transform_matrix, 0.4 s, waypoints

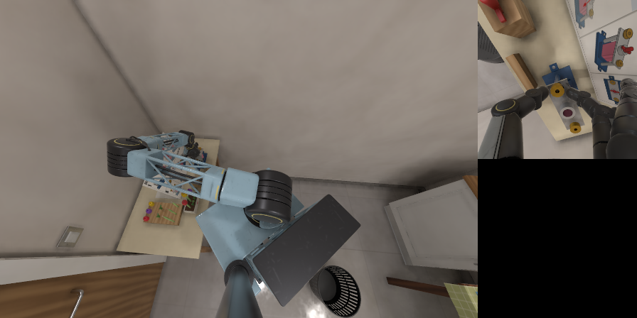R 688 77 114, -1 0 -100, 91 41 -1, 31, tips 0 -28 175, 30 116 164, 0 27 178, -30 116 164. Base. Camera -5 165 1185, 41 -29 -86, -58 -82 0
matrix: -0.408 0.913 -0.009 0.688 0.913 0.408 0.002 0.077 0.005 -0.007 -1.000 0.114; gripper: 0.031; thumb: 0.000 -0.028 0.175; index: 0.030 0.116 0.164; middle: 0.000 0.027 0.178; ring: -0.030 0.116 0.164
base: 0.000 0.000 0.000

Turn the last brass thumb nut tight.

matrix: -0.512 0.859 -0.005 0.688 0.859 0.512 0.008 0.077 0.009 0.000 -1.000 0.109; thumb: 0.000 -0.029 0.175; index: 0.030 0.125 0.157; middle: 0.000 0.026 0.177; ring: -0.030 0.125 0.157
